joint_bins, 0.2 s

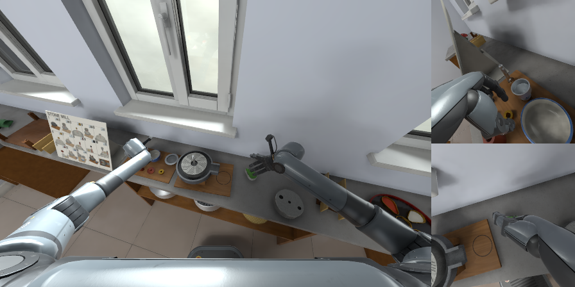R joints 7 54 -33 119 56 -65 108, 476 -155 180, -10 81 -57, 48 -47 -75, 9, tips 71 87 86, 30 110 119, 6 116 126, -18 109 121. L joints 25 43 -43 63 13 -58 102, 621 450 70, 11 -7 -99, -44 -90 1, 21, tips 17 -21 124, 26 -72 125, 6 -44 75, -13 -40 67. Torso joints 771. Base. Head 0 50. Camera 128 0 781, 64 0 -77, 0 -100 0

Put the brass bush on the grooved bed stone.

128 128 128 128 128 128 128 25 128 128 128 128 128 128 128 128 128 128 128 128 129 124 126 120 126 133 129 57 128 128 128 128 128 128 128 128 128 128 128 128 128 128 128 128 128 128
